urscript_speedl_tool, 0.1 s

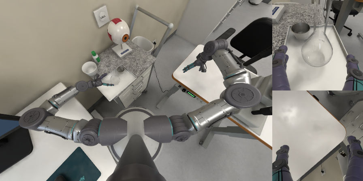R 343 472 317, 0 100 0, -100 0 -4, 83, tips 0 -50 96, 8 49 97, -8 49 97. L -185 551 294, 72 48 50, 57 0 -82, 83, tips 0 50 96, 8 -49 97, -8 -49 97. Camera 631, 0 93 36, 100 0 0

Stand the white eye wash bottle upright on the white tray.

speedl(in_tool([0.000, 0.000, 0.000, 0.00, 0.00, 0.00]), a=5) # right
rq_move(0) # right
set_thumb([0.000, 0.000, 0.000]) # right
set_index([0.000, 0.000, 0.000]) # right
set_middle([0.000, 0.000, 0.000]) # right
speedl(in_tool([0.036, -0.003, -0.088, 0.00, 0.00, 0.00]), a=5) # left
rq_move(0) # left
set_thumb([0.000, 0.000, 0.000]) # left
set_index([0.000, 0.000, 0.000]) # left
set_middle([0.000, 0.000, 0.000]) # left
